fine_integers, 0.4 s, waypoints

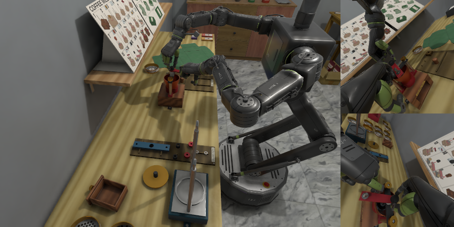R 579 0 221, -3 -2 -100, 59 81 -3, 11, tips 15 29 125, 15 66 126, 6 44 74, -10 40 66, -21 39 60. L 495 51 180, 29 -17 -94, -81 47 -34, 32, tips 15 -14 108, 16 -79 109, 6 -44 74, -10 -40 66, -22 -39 60. Base. Camera 442 980 760, 11 -74 -66, -99 -15 0
57883,45,22129,-9728,-29688,487,1084,1524,2920,12498,1514,6634,12570,628,4374,7379,-966,4012,6558,-2136,3884,5962,49460,5052,17959,-14699,25438,-4503,3240,1528,-1400,10798,1577,-7898,10863,638,-4382,7402,-1013,-4041,6568,-2150,-3948,5983,0,0,0

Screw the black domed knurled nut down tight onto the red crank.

57893,65,22115,-9726,-29688,486,0,1726,4951,11779,1826,4684,11848,632,4379,6950,-963,4009,6131,-2028,3988,5539,49453,5060,17960,-14700,25439,-4503,3247,1525,-1393,10803,1580,-7896,10866,639,-4383,7412,-1021,-4064,6526,-2127,-3950,5994,21,9,0
